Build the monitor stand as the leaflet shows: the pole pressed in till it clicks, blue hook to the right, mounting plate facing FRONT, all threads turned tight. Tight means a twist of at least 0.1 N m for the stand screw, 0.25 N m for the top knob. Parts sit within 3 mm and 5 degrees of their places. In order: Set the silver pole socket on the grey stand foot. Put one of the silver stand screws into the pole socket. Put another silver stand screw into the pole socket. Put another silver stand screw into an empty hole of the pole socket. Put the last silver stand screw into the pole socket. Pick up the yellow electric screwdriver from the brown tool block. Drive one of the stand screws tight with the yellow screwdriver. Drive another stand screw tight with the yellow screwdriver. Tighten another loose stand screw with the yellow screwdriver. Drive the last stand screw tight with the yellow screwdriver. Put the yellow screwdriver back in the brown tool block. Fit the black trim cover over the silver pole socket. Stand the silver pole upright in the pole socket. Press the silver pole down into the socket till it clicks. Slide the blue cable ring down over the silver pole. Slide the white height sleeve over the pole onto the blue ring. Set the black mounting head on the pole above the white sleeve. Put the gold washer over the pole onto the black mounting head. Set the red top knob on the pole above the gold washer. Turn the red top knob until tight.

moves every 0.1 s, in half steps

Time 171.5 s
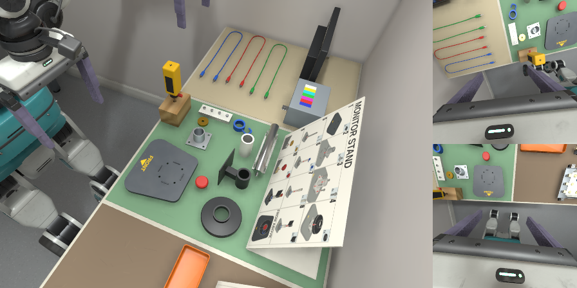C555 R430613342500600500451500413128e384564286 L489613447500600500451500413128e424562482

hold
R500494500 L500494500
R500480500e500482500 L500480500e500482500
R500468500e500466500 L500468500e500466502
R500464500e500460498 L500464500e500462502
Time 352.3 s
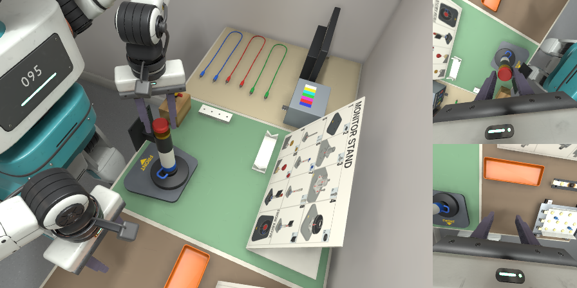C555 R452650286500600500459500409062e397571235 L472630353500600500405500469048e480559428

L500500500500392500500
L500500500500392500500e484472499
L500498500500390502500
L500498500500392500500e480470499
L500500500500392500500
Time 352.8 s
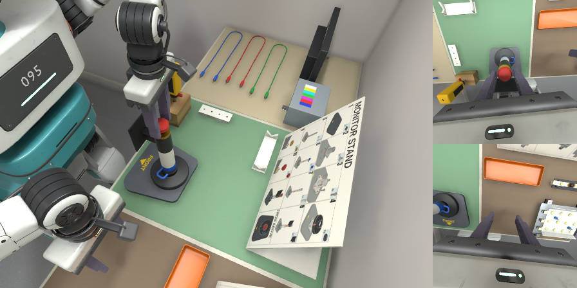C555 R452650286500600500459500409062e397571235 L472630353500600500478500402048e475552427

L500500500500392500500e478468497
L500500500500392500500
L500500500500400500500
L500500500500438500500e482480497
L500500500498478500500
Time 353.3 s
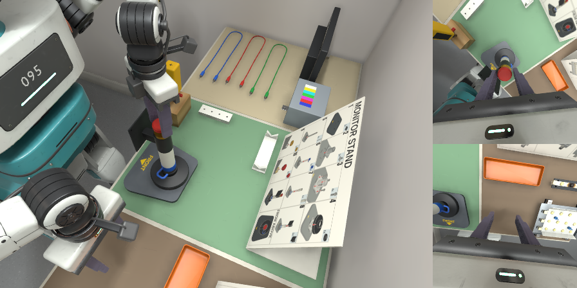C555 R452650286500600500459500409062e397571235 L472630353500600501559501419048e470544426

hold
L500500500500500500460
L500500500500500500460
L500500500500502500460
hold
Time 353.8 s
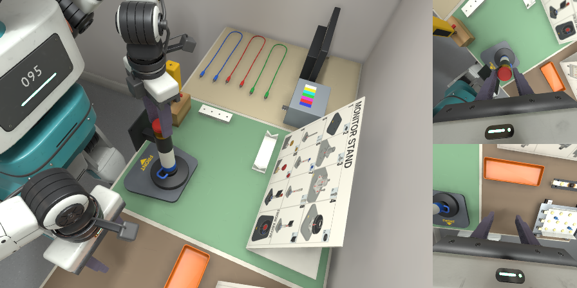C555 R452650286500600500459500409062e397571235 L471630353500600500562500422040e469544426

L502500500500500500461
hold
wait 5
L500500500500546500500
L500500500500592500500
L502500500500606500500e524528504
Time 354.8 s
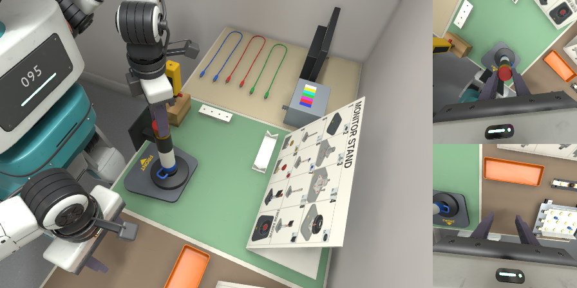C555 R451650286500600500459500409062e397572235 L471630353500600500542500409039e472548427

L500500500500606500500
L500500500500608498500
L502500500500610498500e518528501
L502500498500608500500
L500500498500608500500e514526500
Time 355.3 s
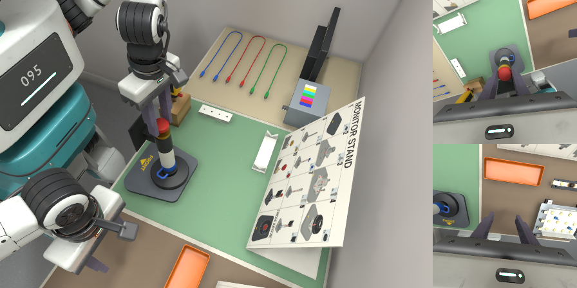C555 R451650286500600500459500409062e397571235 L471630353500600500437500423039e478556428

L500500500500608498500
L500500500500608500500
L502500498500608500500e514524500
L500500498498608500500
L500500498498610500500
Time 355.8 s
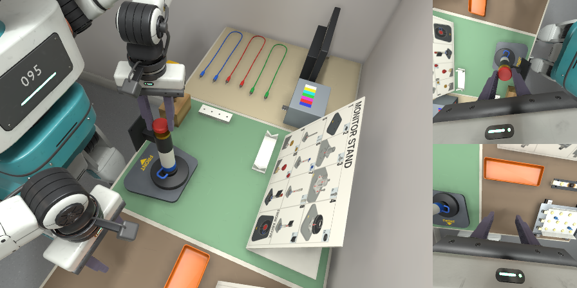C555 R452650286500600500459500409062e397571235 L471630353500600500401500514039e482563428

L500500498500610500500e511524498
L500500498500608500500
L500500500498608500500e506518499
L500500500498608500500
L500500500500608500500
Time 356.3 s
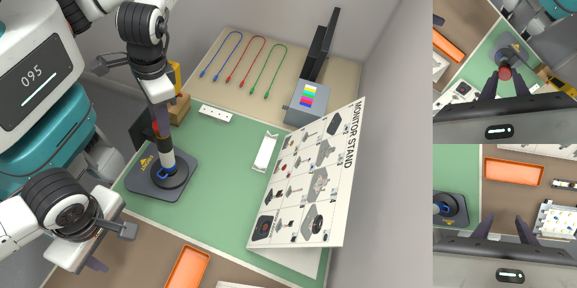C555 R452650286500600500459500409062e397571235 L471630353500600500461500592039e484569427

L500500498500608500500e509522497
L500502500500608500500
L500502500500610500500
L500502500500610500500e505516497
L500502500500608500500
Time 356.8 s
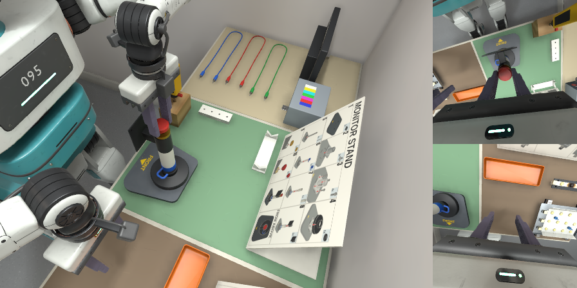C555 R452650286500600500459500409062e397571235 L471630353500600500559500581039e486575426

L500502500500608500500
L500502500500608500500
L500502500500600500500e504518499
L500502500500564500500
hold
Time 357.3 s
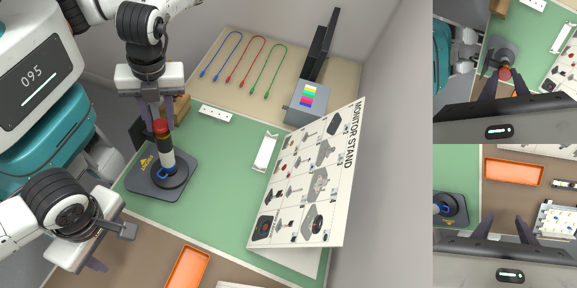C555 R451650286500600500459500409062e397571235 L471630353500600500600500506039e488580425

hold
hold
L500500500500500500510
hold
hold
hold
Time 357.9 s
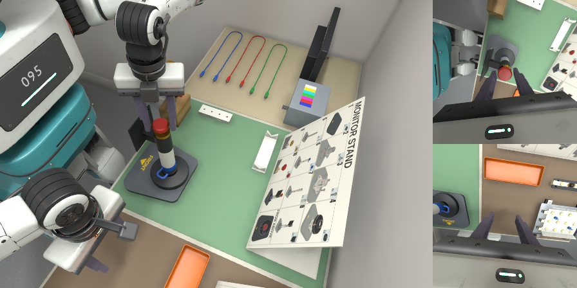C555 R452650286500600500459500409062e397571235 L471630353500600500600500505049e488580425

hold
hold
L500500500500476500500
L500500500500432500500
L500500500500402500500e495478507
L500500500500392500500
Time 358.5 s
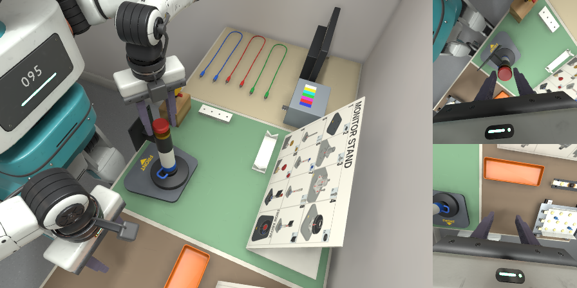C555 R452650286500600500459500409062e397571235 L471631353500600500589500546049e487578425

L500500500500392500500
L500500500500392502500e495482507
L500500500500392500500
L500500500500392500500e493478505
L500500500500392500500
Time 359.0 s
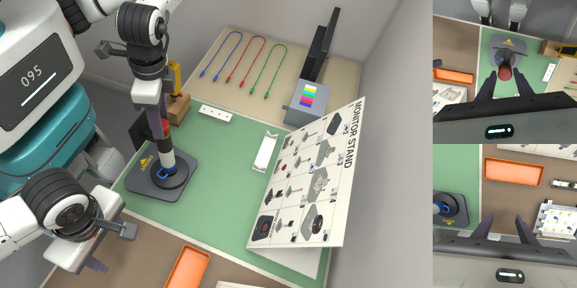C555 R452650286500600500459500409062e397571235 L471631353500600500496500600049e486572427

L500500500500392500500e491476505
L500500500500392500500
L500500500500392500500
L500500500500392500500e489474502
L500500500500392500500
